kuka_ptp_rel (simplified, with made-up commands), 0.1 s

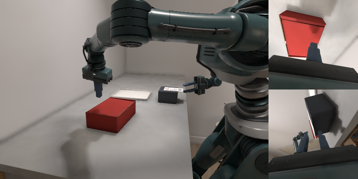R joints 52 104 -143 118 55 69 -106, 187 -353 82, 87 47 -15, -13 -7 -99, 30. L joints 95 28 -104 81 101 -63 -46, 552 84 144, 11 -27 -96, 99 -9 14, 0. Torso joints 421. Base. Camera 223 740 362, 25 -93 -27, -97 -26 0

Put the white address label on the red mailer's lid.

R: PTP_REL {A1 0.25, A2 -0.21, A3 0.08, A4 0.32, A5 0.42, A6 -0.33, A7 -0.41}
